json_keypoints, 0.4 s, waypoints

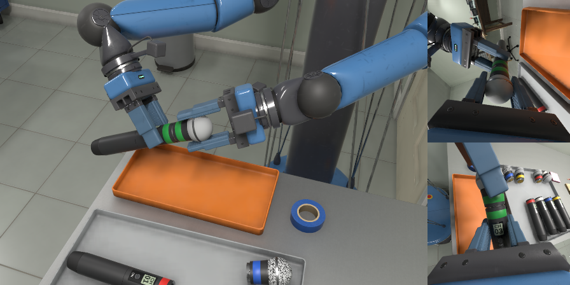R 369 -349 128, 48 56 -68, 87 -19 46, 35. L 372 -291 156, 24 -93 -28, 37 36 -86, 47. Camera 882 -159 645, -70 -12 -70, -17 98 0
{"right": {"points": [310.9, -416.1, 209.3, 344.7, -344.0, 115.4, 392.6, -354.6, 140.7]}, "left": {"points": [342.9, -179.5, 189.5, 384.3, -279.0, 127.0, 359.7, -302.9, 184.8]}}

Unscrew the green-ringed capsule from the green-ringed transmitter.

{"right": {"points": [310.5, -416.0, 210.0, 348.5, -345.1, 118.0, 387.9, -353.6, 139.0]}, "left": {"points": [340.7, -184.6, 202.1, 367.2, -279.4, 127.7, 376.7, -300.6, 180.3]}}
